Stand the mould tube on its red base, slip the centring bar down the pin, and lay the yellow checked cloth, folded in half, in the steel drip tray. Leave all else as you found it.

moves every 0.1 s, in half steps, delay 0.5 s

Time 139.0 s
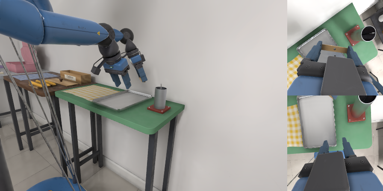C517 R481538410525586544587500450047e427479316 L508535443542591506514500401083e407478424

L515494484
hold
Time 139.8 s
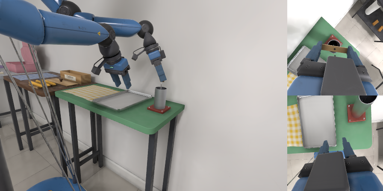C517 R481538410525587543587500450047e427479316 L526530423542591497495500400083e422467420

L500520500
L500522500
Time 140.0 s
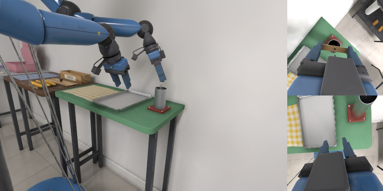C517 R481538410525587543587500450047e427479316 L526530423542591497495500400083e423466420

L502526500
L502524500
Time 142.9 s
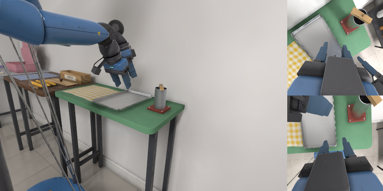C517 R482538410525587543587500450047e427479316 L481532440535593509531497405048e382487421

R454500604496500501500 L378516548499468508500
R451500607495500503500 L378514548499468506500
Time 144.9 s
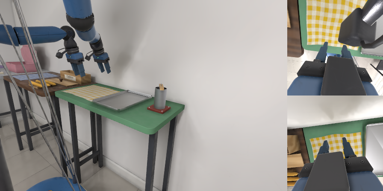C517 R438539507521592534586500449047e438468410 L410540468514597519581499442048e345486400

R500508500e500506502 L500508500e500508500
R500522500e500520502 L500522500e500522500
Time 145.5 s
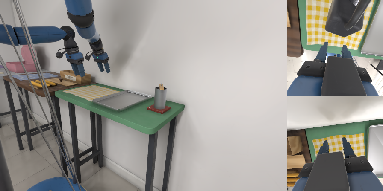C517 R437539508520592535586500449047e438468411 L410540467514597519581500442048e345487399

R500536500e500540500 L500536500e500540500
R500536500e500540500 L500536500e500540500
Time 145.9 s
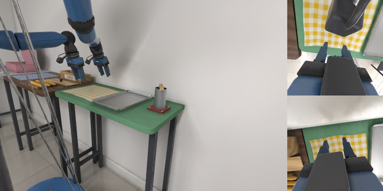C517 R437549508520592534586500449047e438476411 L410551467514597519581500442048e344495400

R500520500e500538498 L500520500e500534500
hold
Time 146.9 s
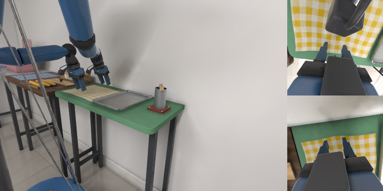C517 R437560508520592534586500449047e438489411 L410562467514597519581500442048e345508400

R500524500 L500514498
R500518500
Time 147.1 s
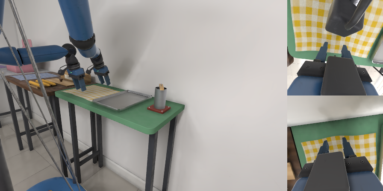C517 R437561508520592535586500449047e438489411 L410563467514597519581500442048e344508400

R500510498
L500506500
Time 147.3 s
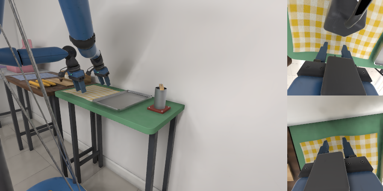C517 R437564508520592534586500449047e438487413 L410566467513597520581501442048e344508400

hold
hold
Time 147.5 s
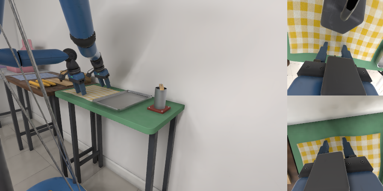C517 R438567508520592534586500449047e438486414 L410568467514597520581501442047e344508400

R500508498500500500490 L500508500500498500490
R500510498500500500490 L500508500500498500490
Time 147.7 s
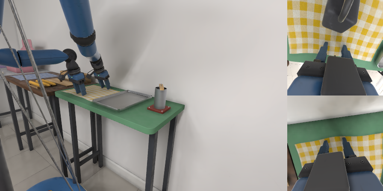C517 R438568508520592534586500449047e438485415 L410568467514597520581501442047e344508400

R500510498498500502490 L500508500500500502490
R500510498498500502500 L500508500498500502490
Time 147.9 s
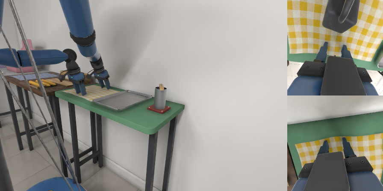C517 R438568508520592534586500449047e438485415 L410568467514597520581501442047e344508400

R500510500498500500490 L498508502500500502490
R500510500500500500490 L496508501500500502490
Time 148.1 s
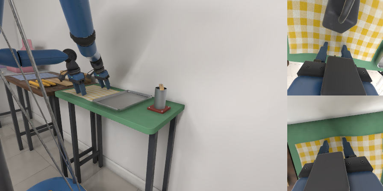C517 R438568508521592535586500449047e438486415 L410568467514597521582500442047e344508400

R500510500500500500490 L496508501500500502490
R502510498498500500490 L495508503500500502490
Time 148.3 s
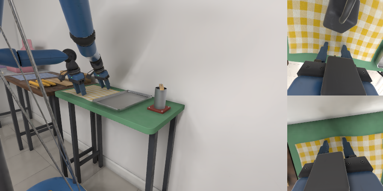C517 R438568508520592534586500449040e438485415 L410568467514597520582500442038e344508400

R500510498498500502490 L497508504500500502490
R502510498500500502490 L497508504500500502491
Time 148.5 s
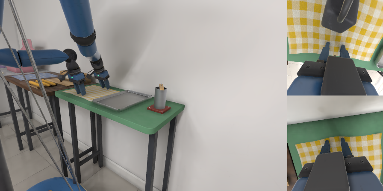C517 R438568508521592534586500449038e438485415 L410568466514597520582500442029e344508400

R502510498500500500490 L498508502500500500494
R500510498498500500490 L498508502500500500495
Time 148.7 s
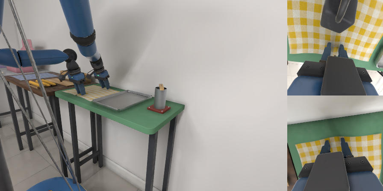C517 R438568508521592534586500449031e438485415 L410568466514597520582500442020e344508400

R498510500498500500493
R500510500500500500495
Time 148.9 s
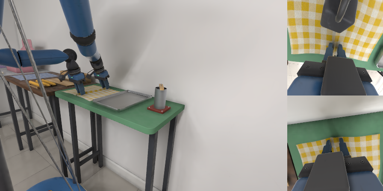C517 R437568508520592534586500449023e438485415 L410568467514597520582500442012e344508400

hold
hold
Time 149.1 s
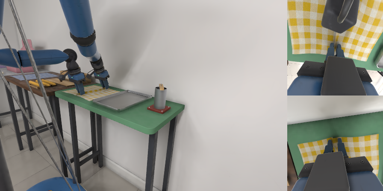C517 R438568508520592534586500449014e438485415 L410568467514597520582500442004e344508400

R502494498500498502500 L500494498
R505474495499498504500 L505476497498502500500
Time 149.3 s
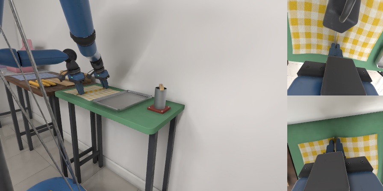C517 R438568508521592534586500449006e438485415 L410568467514597520582500442004e344508400

R509448495501498504500 L509450495499502496495
R512432490503498505500 L512432492499502496500
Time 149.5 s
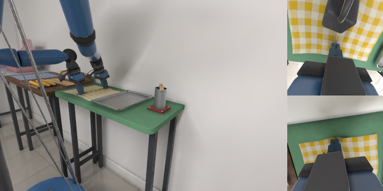C517 R438568508521592534586500449003e438485415 L410568467514597520582500442004e344508400

R516424487505498507500 L514424488497500495500
R519424485503496507500 L520424487497500495500
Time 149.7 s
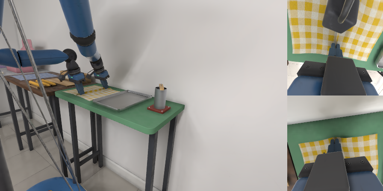C517 R438567508520592534586500449003e438487414 L410568466514597520582500442003e344508400

R527428484503496507500 L529428485497502495500
R538434480503498507500 L540434480497502495500
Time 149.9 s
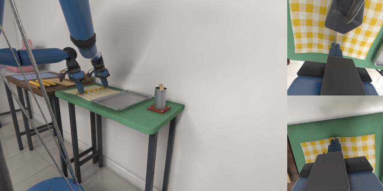C517 R439562508518592535586502450003e439490410 L411563466515597519581499442003e344508400

R551440472503498507500 L551438472497502493500
R565442464503496507500 L563442464497502493500
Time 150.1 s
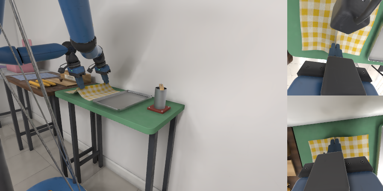C517 R441551506515592537587506451003e441493406 L413552465517597518581496442002e344508401

R572450457503496507500 L570450459497502495500
R576462456503498507500 L574462456495504495500
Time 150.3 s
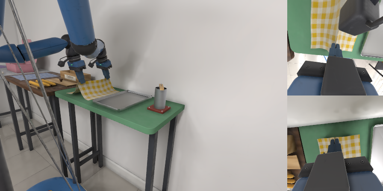C517 R444544504512592538587509452003e443496403 L416544463519597517580494441002e345509403

R579484454505498509500 L577484454495504495500
R579504453506498511500 L579504453495502495500
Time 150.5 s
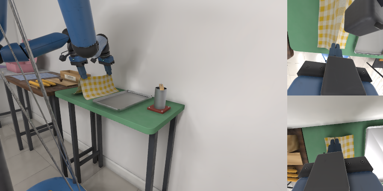C517 R450537500509591539588511453003e446498400 L422538459522596516580492441002e347509406

R577524452506498511500 L577524454495502495500
R574536456507498509500 L572538455497502495500
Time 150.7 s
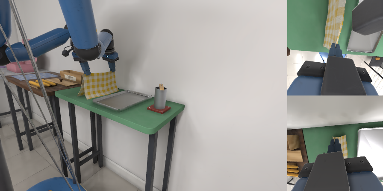C517 R456533497507591540588514455003e449500396 L428533456523596515580491440002e352510411

R568544459507498509500 L566544458497502495500
R560544459507498509500 L559546461497502495500
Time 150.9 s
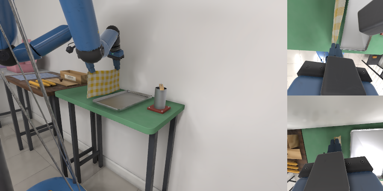C517 R465531492503591542588517456003e453502392 L437531451524596513579488439002e357511415

R553544464507498507500 L552546466496502497500
R548544470505498507500 L546546469496502497500
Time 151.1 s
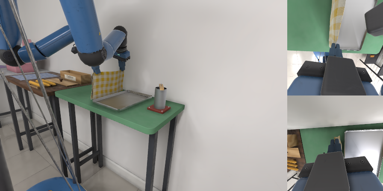C517 R473533486499590544587522457003e456504386 L445534446526596511578486439002e361511417

R543546471503498507500 L543546471
R541548471503498507500 L541548472498502498500
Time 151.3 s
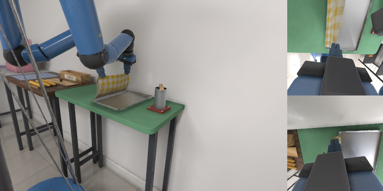C517 R483539481494588547587528459003e458506382 L454540440527596510577484439002e364511418

R541548471503500507500 L539548472498502498500
R541548471505500507500 L539548472496502497500
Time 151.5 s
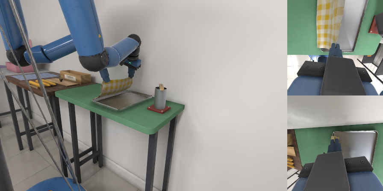C517 R488544477491587549586531460003e460507378 L460545436528596509577483438002e367511418

R540546470505498505500 L539546472
R537544474503498505500 L537542474498500498500
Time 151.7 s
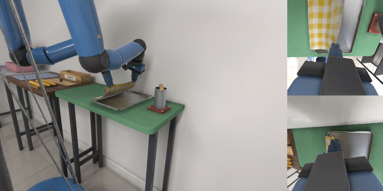C517 R492548475489586550586533461003e461507376 L464548434528596508577482438002e370511418

R528534480501498504500 L528534480498500498500
R519522485502500502500 L518524487
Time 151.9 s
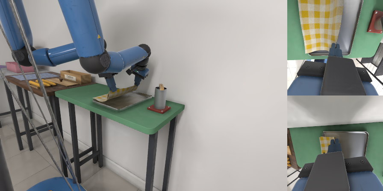C517 R497554471486585551585537462003e462507374 L469555430529595507576482438002e373511418

R510510491 L509510493
R502504498500500500500 L502502498
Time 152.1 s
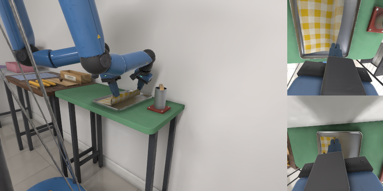C517 R501558468484584553584539463003e463508373 L473559428529595506576481438002e376510418

hold
hold
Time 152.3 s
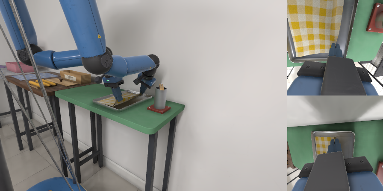C517 R504562466482583553584541464003e465507373 L476563425530595506576480438002e378510418

hold
R500498500500500500526 L500500500500500500526
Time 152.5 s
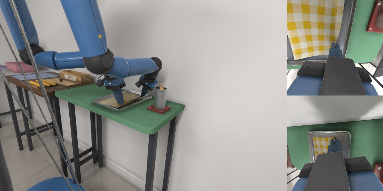C517 R505564465482582554584541464003e465507372 L477565424530595506576480438002e379510418

hold
hold
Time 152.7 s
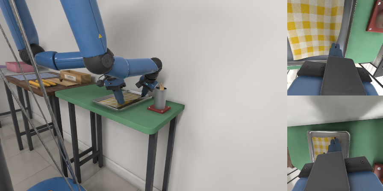C517 R505564465482583553584541464003e465507373 L477565424530595506576480438002e379510418

hold
hold
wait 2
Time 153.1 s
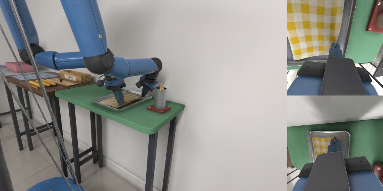C517 R505564465482583553584541464003e465507373 L477565425530595506576480438002e379510418

hold
hold
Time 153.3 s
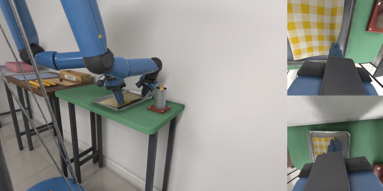C517 R505564465482583553584541464019e465507372 L477565424530595506576480438006e379510418

hold
R500498500 L500496500
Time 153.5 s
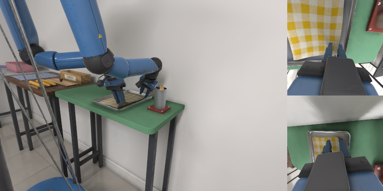C517 R505564465482583553584541464029e465507372 L477565424530595506576480438028e379510418

R500482500 L500482500
R500460498500500500540 L498466500500500500540
R503440492496498497540 L490448500500502500540
R509426483491494490540 L477436502504504503540
R518416465481488479540 L452438510507506505540
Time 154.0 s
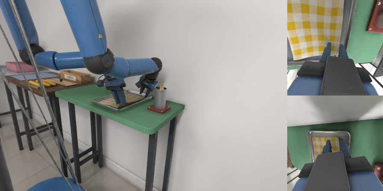C517 R505564465482583553584541464029e465507373 L477565424530595506576480438028e379510418

R527414446473482469540 L426446516510508510540
R530420442469482466540 L408452519512508512528
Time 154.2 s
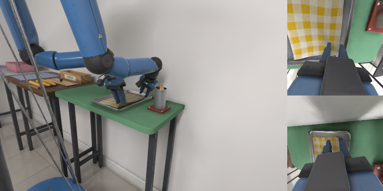C517 R505561465482583554584541464029e465507372 L477562425530595506576479438028e379510418

R529428446471484467539 L403456520514510513500
R521446459478486476500 L412462518512510512500
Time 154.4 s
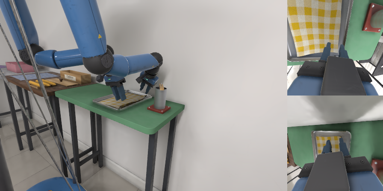C517 R506554464483584552585539464029e465507372 L476556425530595506575480437045e378510418

R515466474484490485500 L424468516510508510500
R508484487 L445478513509506508500
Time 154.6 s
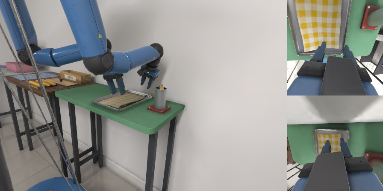C517 R510542457491591541591524467055e465507373 L467548426527596509573485434068e373511418

R503494496498498498500 L464486508505504507500
L483494503
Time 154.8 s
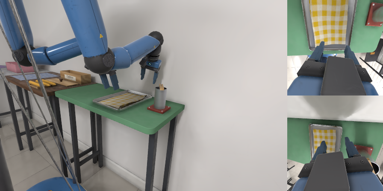C517 R512536453498594534595513470077e466507375 L459544428525596512572490431076e367511417

L496498501
hold
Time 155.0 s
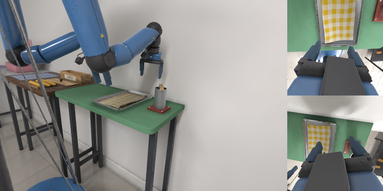C517 R514531449504596527596503474094e467506376 L450540430521597515570496428094e362511417

R500500500
hold
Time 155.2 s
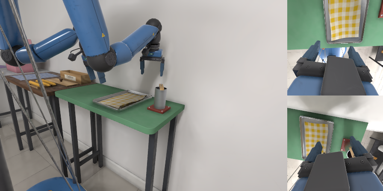C517 R515529448506597525597501475094e467506376 L445538431520597517568499427094e359511417

hold
hold
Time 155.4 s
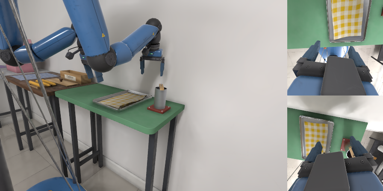C517 R515529448506597525597501475094e467506376 L443537431518597517568500427094e359511417

hold
hold
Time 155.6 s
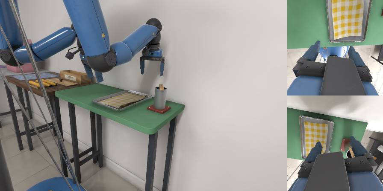C517 R515529448506597525597501475094e467506376 L443537432518597518568500427094e359511417

hold
hold
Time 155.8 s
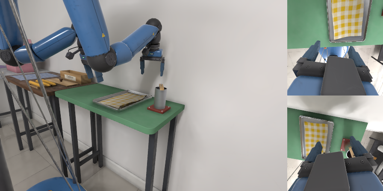C517 R515529448506597525597501475094e467506376 L443537432518597518568500427094e359511417

hold
hold
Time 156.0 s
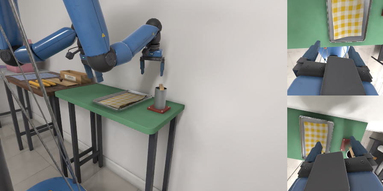C517 R515529448506597525597501475094e467506376 L443537431518597518568500427094e359511417

hold
hold
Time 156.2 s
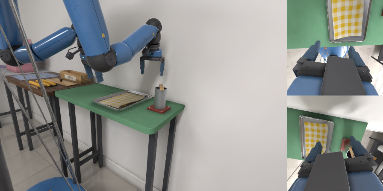C517 R515529448506597525597501475094e467506376 L443537431518597518568500427094e359511417

done
